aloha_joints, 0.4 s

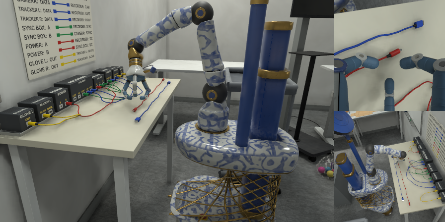R joints 14 7 11 115 32 73 -62, 396 110 843, -14 54 -83, 73 62 28, 40, tips 0 -28 133, 24 14 133, -24 14 132. Torso joints 301. Base. Camera 74 1070 1156, 18 -92 -35, -98 -19 1
[0.241, 0.126, 0.185, 2.000, 0.567, 1.271, -1.077, 0.28, 0.000, -0.028, 0.133, 0.024, 0.014, 0.133, -0.024, 0.014, 0.132, 0.301, 0.000, 0.000, 0.000]

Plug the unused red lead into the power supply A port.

[0.230, 0.117, 0.191, 2.028, 0.578, 1.236, -1.058, 0.26, 0.000, -0.025, 0.133, 0.021, 0.012, 0.133, -0.022, 0.013, 0.133, 0.301, 0.000, 0.000, 0.000]
